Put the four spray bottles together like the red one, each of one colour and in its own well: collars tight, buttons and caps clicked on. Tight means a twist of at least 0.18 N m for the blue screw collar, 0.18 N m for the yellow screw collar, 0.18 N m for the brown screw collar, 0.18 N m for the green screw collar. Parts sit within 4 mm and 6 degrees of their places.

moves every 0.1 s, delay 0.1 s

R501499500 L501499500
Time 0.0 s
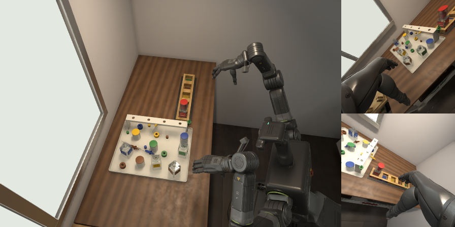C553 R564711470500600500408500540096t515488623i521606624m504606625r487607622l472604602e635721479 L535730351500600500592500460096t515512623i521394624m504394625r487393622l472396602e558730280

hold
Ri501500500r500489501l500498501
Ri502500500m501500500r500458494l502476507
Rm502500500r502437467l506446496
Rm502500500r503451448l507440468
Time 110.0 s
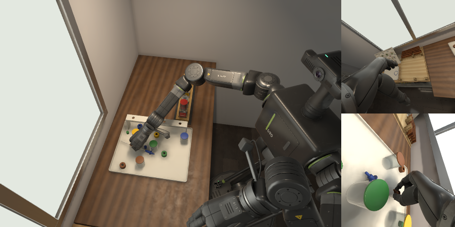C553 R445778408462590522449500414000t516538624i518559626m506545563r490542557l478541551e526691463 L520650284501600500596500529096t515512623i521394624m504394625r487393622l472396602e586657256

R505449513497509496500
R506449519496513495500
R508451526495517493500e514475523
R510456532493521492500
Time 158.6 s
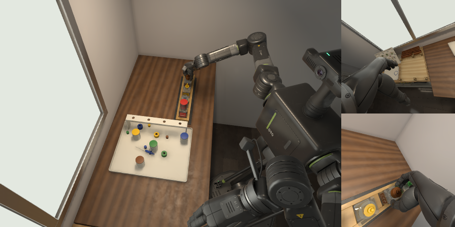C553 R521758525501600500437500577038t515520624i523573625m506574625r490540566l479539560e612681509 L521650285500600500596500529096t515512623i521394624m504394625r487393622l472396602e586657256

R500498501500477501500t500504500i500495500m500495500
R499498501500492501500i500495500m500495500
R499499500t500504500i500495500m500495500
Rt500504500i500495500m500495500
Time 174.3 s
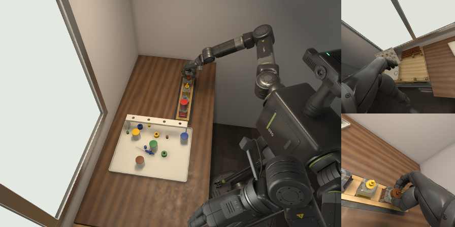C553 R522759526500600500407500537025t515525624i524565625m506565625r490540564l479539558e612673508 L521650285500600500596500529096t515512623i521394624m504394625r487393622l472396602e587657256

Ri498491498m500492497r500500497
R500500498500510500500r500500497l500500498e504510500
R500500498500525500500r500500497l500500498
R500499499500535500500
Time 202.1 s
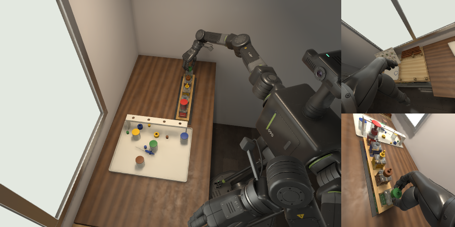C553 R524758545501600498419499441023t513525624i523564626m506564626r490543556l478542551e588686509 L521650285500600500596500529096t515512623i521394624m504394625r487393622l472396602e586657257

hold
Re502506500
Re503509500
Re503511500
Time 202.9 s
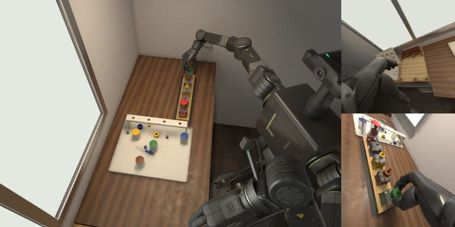C553 R524758545501600498420500441024t513525624i523563626m506564626r490543556l478542551e590693508 L521650285500600500596500529096t515512623i521394624m504394625r487393622l472396602e586657257

Re501516498
Re500515498
hold
hold
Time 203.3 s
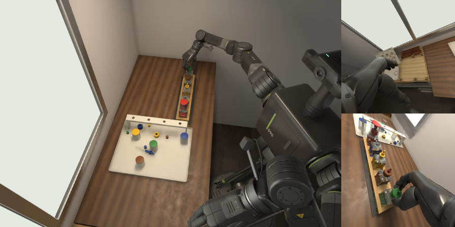C553 R524758545501600498420499441024t514525624i523564626m506564626r490543556l478542551e591698507 L521650285500600500596500529096t515512623i521394624m504394625r487393622l472396602e586657257

hold
R500502498500519499500e526510499
R500502499501539498500
R502501500501548498500
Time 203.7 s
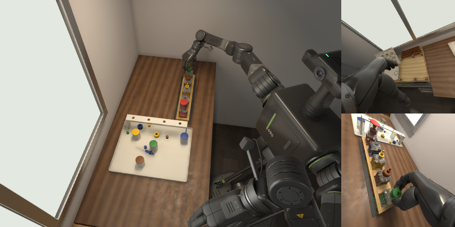C553 R524758545502600497411501455024t514524624i523563625m506563625r490543556l478542551e600701507 L520650285500600500596500529096t515512623i521394624m504394625r487393622l472396602e586657256

R502501499501545499500
R501501499501543500500t504517496i499493498m500494498
R500501498501541500500e525485499
R500501498501538500500e515486500
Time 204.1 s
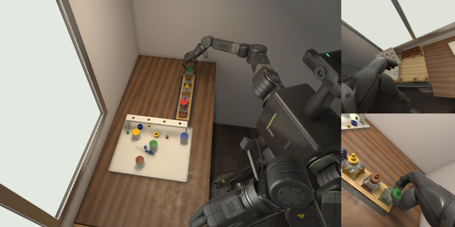C553 R524758546502600498401502517024t514525624i524563625m506564625r490543556l478542551e614697507 L521650285500600500596500529096t515512623i521394624m504394625r487393622l472396602e586657257

R500501497500537499500e507492500
R501501498500538499500
R500502498501539499500
R500502498501541499500e489501502
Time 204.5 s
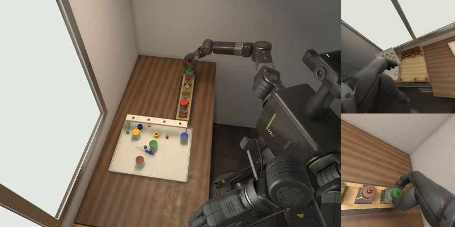C553 R524758546501600497423503564024t514525624i524564626m506564625r490543556l478542551e615694507 L521650285500600500596500529096t515512623i521394624m504394625r487393622l472396602e586657257

R500501498501546498500
R500502498501553498500
R499502498501558498500
R500502498501559498500e448494502
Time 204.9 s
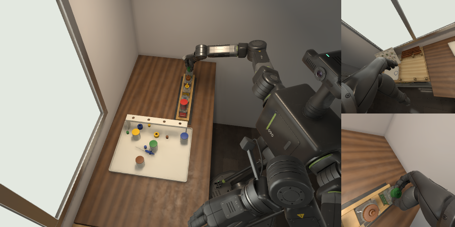C553 R524758546501600498482502598024t515525624i524564626m506564626r490543556l478542551e603693509 L521649285500600500596500529096t515512623i521394624m504394625r487393622l472396602e586657257

R500501498501559498500
R500500498500559498500t502515497e438475496
R500501498500559498500t501507499i499496499m500497499
R499501497501558498500t500499500i500501500m500500499
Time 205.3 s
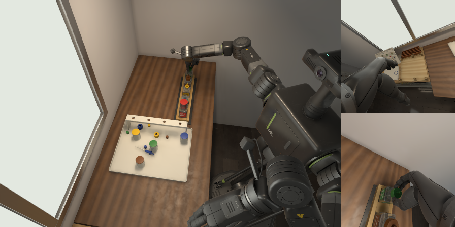C553 R524758546501600498561501580024t515525624i524564626m506564626r490543556l478542551e579685507 L520650285500600500596500529096t515512623i521394624m504394625r487393622l472396602e586657256

R498500497501543498500m500501500e451490483
R498500497500521499500t500498500i500501500m500501500
R501500498499490500500t500498500i500502500m500502500
R502498499499462501500t500496500i500503500m500504500e539504515
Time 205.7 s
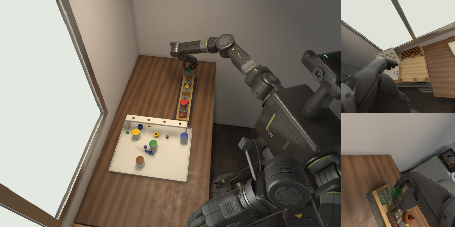C553 R524759545502600498590499543028t514523624i524567626m506567626r490543556l478542551e568684504 L520650285501600500596500529096t515512623i521394624m504394625r487393622l472396602e586657257

R503498500499447502500t501492500i499511500m500510500r500498504l501498504e554504516 Le501498499
R501497500499442502500t501495500i500509500r500499504l500499503
R501498500500442502500r500498507l501498505
R499498499499441502500i500501500m501501500r500500504l500500503e558506504
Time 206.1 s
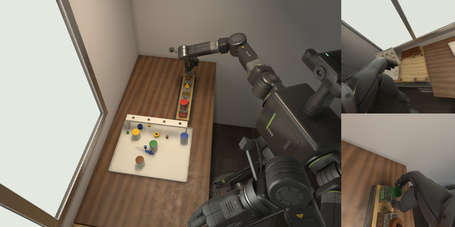C553 R524758546502600497537502593044t515517624i524576626m506576626r490542559l478540554e591685509 L521650284501600500596500529096t515512623i521394624m504394625r487393622l472396602e586657256

R500498499499442502500r500500503l500500503
R500498500499442502500r500500502l500500502e549507497
R501499500499447502500r500500502
R501500499499455502500r500500502l501500501
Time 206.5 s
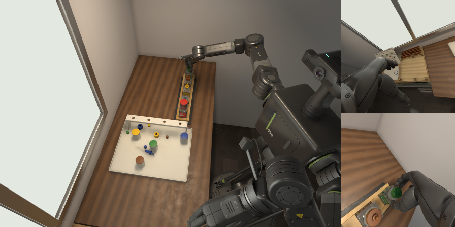C553 R524758546503600497456503590045t515517624i524577626m507576626r490541564l478540558e610687509 L520650285500600500596500529096t515512623i521394624m504394625r487393622l472396602e586657257

R500499499499460502500l501500501
R499498500499462502500r500499501e510500498
R500498501499465502500l500499501
R500499500500467501500
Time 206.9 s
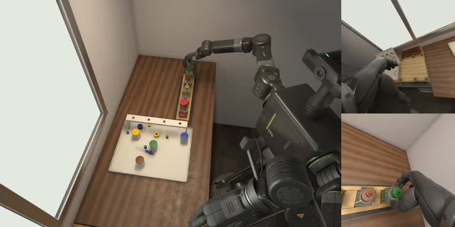C553 R524758546502600497414503552045t515517624i524577626m507576626r490540566l479540559e614687508 L521650285500600500596500529096t515512623i521394624m504394625r487393622l472396602e586657256

R500499500500467501500t500504500i500495499m500496499e495522499
R500499499499463501500t500505500i500493499m500494499
R500499499499460501500i500494500m500495500
R499498498500465501500t500504500i500496500m500496500
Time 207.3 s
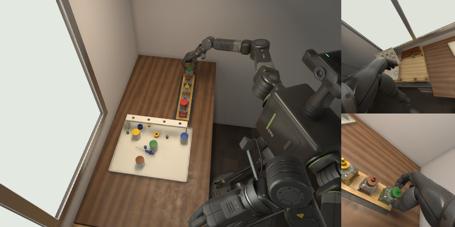C553 R525758546502600497400502504036t515521624i524571625m507572625r490540566l478539560e610695508 L521650285500600500596500529096t515512623i521394624m504394625r487393622l472396602e586657256

R498498498500479501500t500504500i500496500m500496500
Rt500504500i500495500m500495500
Rt500504500i500495500m500496500
Rt500499500i500495500m500498500
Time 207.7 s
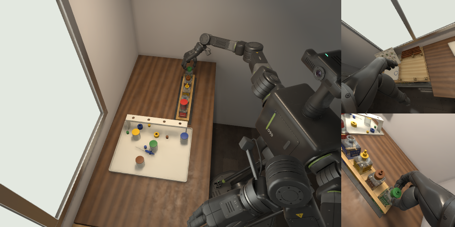C553 R524758546502600497402501479027t515524624i524566625m507567625r490540566l478539560e606697508 L520650285500600500596500529096t515512623i521394624m504394625r487393622l472396602e586657256

Rt500504499i500498499
Rt501511498i499497499m500496499r500500498l501501498
Rt501514497i499497499m500496498r500500497
Rt501511498i499496499r500500497l501501497
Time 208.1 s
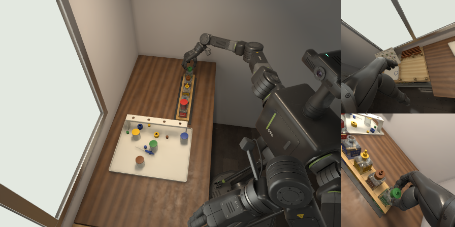C553 R524758546502600497402501479026t515525624i524565625m507566625r490540565l479539558e605697508 L521650285500600500596500529096t515512623i521394624m504394625r487393622l472396602e586657256

Rt501511497i499494498m499494498r500500497
R500499499500506500500r500500497l500500498
R500499499501521500500r500500497l500500498
R501499500501535499500
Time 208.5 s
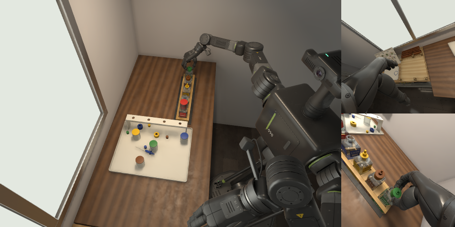C553 R524758546502600497401501485025t515525624i523565625m506566625r490540561l479540555e609696508 L520650285500600500596500529096t515512623i521394624m504394625r487393622l472396602e586657256

R501499499501539499500t501512498r500501497l500501498
R500499499501536499500t501513497m500494498l500501498e510476501
R499499498501533500500t501514497i499493499m500493498r500501498l500501498e505481501
R499499498500534500500t502515497r500501498l500501498e500486502
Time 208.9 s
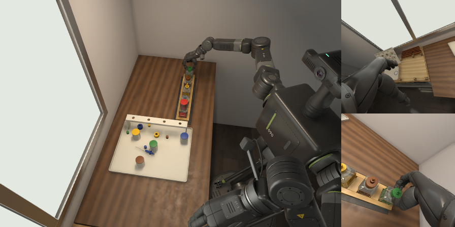C553 R524758546502600498407503537025t514526624i523565625m506566625r490541558l478541553e614687508 L521649284500600500596500529096t515512623i521394624m504394625r487393622l472396602e586657256

R500499498500534499500t502516496i499492498
R500499499500534499500m500492497r500501499e492496502
R499500499501537499500t503515496r500501499
R499499499501545499500r500502499
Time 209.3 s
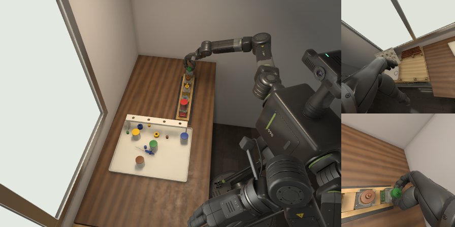C553 R524758546501600497434503575024t514526624i524565625m506566625r490542556l478542551e611684509 L520650285500600500596500529096t515512623i521394624m504394625r487393622l472396602e586657257

R500499499501551498500e467504503 Le500500500
R500500499501554498500
R499499499501555498500
R499499498500556498500
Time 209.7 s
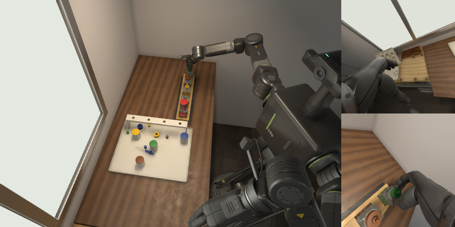C553 R524758546501600498501502600024t515526624i524565625m506566625r490543556l478542551e596685509 L521650285500600500596500529096t515512623i521394624m504394625r487393622l472396602e586657257

R500499498500555498500
R500499498500555498500
R500499498500554498500t502510498i499495499m500495499
R500499498500551498500t500502500i500499500m500499500
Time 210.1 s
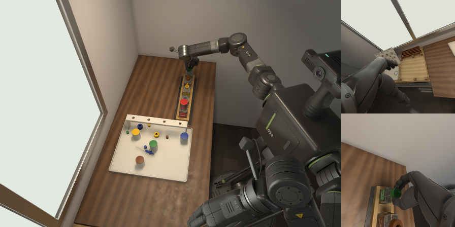C553 R524758546501600498571501570024t515526624i524565625m506566625r490543556l478542551e574684506 L520650285500600500596500529096t515512623i521394624m504394625r487393622l472396602e586657256

R500498499501547499500t500499500i500501500m500501500
R499499498501531499500t500499500i500501500
Rt501498500i500502500m500502500
R501499499499488500500t501498500i500503500m500502500
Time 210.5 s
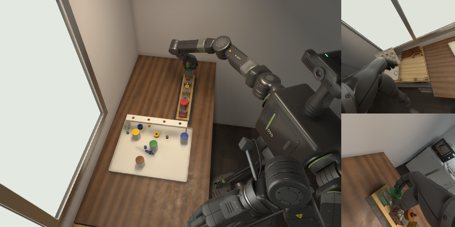C553 R524758546502600498597499522028t514524625i524566626m506568626r490543556l478542551e560685500 L520650285500600500596500529096t515512623i521394624m504394625r487393622l472396602e586657256

R502498499499468501500t500494500i500509500m500507500r500499502l500499501
R502498499499455502500t500494500i500509500m500507500r500496504l500500503
R501498499499448502500r500499505l500499503
R501499500499443502500r500499503l501498506
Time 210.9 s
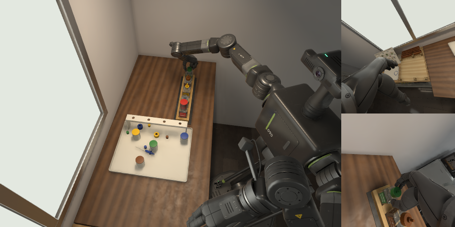C553 R524758546502600497576500565042t514518625i524575626m506575626r490541559l478541553e577683507 L520650284501600500596500529096t515512623i521394624m504394625r487393622l472396602e586657256

R501499499499443502500r500501504e557503509
R501499499500443502500l500500503
R500499499499442502500r500500503l500500502
R501498499499442501500e549499499
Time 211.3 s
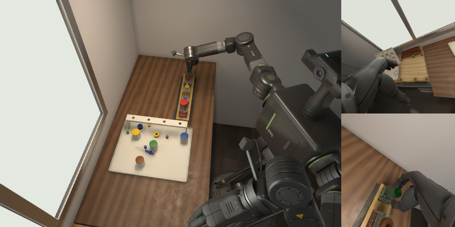C553 R524758546502600498504502600044t515517625i524577626m506576626r490541563l478540558e599684510 L520650285500600500596500529096t515512623i521394624m504394625r487393622l472396602e586657256

R501499499499443502500r500500502
R500499499499448502500t500505500i500495500m500495500r500499502e525485497
R500499500499457502500t500506500i500494500m500494500
R500498500499466502500i500494500m500494500
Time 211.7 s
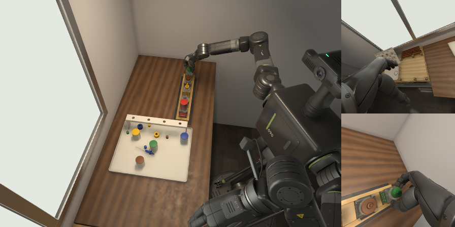C553 R524758546503600498432504573039t515520625i524574626m506573626r490541566l478539559e611679509 L521650285500600500596500529096t515512623i521394624m504394625r487393622l472396602e586657257

R500498501499470502500t500505500i500494500m500494500
R499498501500475501500t500505500i500494500m500494500
R499499500500485501500t500505500i500494500m500494500e500504500
R500499499t500502499i500498499m500498499
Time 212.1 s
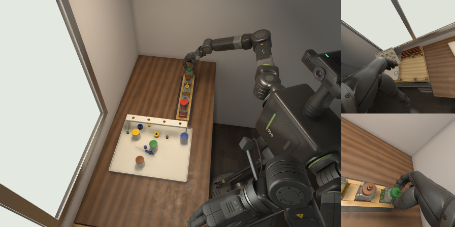C553 R524758546502600498409503542027t515524625i524567626m506567626r490540566l478539559e612681509 L520650285500600500596500529096t515512623i521394624m504394625r487393622l472396602e586657257

Rt501508498i499496499m500497498r500500499l501500499
Rt501515496i499494498m500494497r500500497l501500497
Rt501517496i499492498m500492497
Rr500500497l501500497
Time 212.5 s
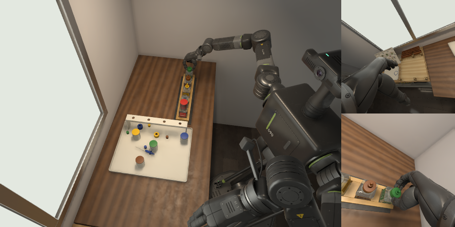C553 R524758546502600497408503540025t515526624i524566626m506566625r490540564l479539557e612680509 L521650285500600500596500529096t515512623i521394624m504394625r487393622l472396602e586657256

Ri498491498r500500497
Rl500500498
R500499499501504500500r500500497l500500498
R500499499501514499500
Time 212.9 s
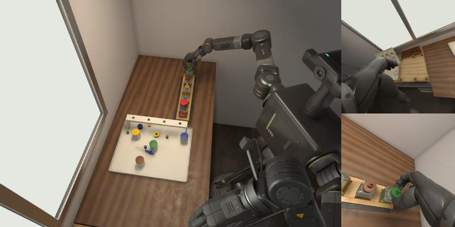C553 R524758546502600497409502541025t515526624i524566626m506566625r491540561l479539555e612680509 L521650285500600500596500529096t515512623i521394624m504394625r487393622l472396602e586657256

R499499498500523499500r500500497l500501498e494486500
R499499498500527499500
R499499498500531499500
R500499499501537499500r499501499l500501499e487504502
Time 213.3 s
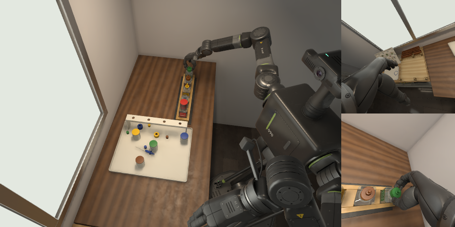C553 R524758546502600497426503567025t514526624i524566626m506566625r491540558l479540552e609675509 L520650285500600500596500529096t515512623i521394624m504394625r487393622l472396602e586657256

R499499499501542499500
R499499499501547499500
R499499499501551499500t503516496r500501499l500501499
R500499499501553498500
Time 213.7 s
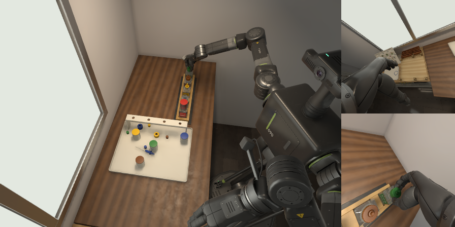C553 R524758546501600497479503598025t514526624i524566626m506566625r490541557l478541552e599678510 L521650285500600500596500529096t515512623i521394624m504394625r487393622l472396602e586657256

R500499498501555498500
R500499498501554498500r500502499
R500499498500554498500t502512497i499494498m500494498r500501500
R500499498500554498500t501504499i500498499m500498499
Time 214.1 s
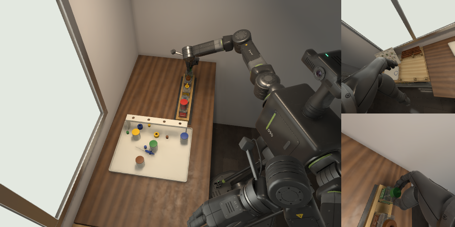C553 R524758546501600498553501585025t514526624i524566626m507566625r490542556l478542551e580681507 L520650285500600500596500529096t515512623i521394624m504394625r487393622l472396602e586657256

R500499498500551498500t500499500i500501500m500501500r500499500
R500499498500533499500t500499500i500501500m500501500r500499500
R500499498500510499500t500498500i500502500m500502500
R501499499499480500500t501498500i500503500m500502500
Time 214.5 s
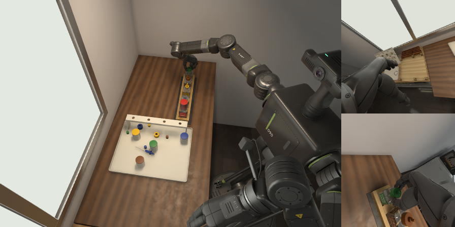C553 R524758546501600498591500542028t514524624i524567626m507568626r490542556l478542551e567684503 L520650285501600500596500529096t515512623i521394624m504394625r487393622l472396602e586657256

R502498499499456501500t501495500i500507500m500506500r500500502l500499501
R502498499499444502500t501494500i500508500m500508500e552491516
R501498499499442502500r500499505l501498505
R501499499499443502500l500499503e553494508
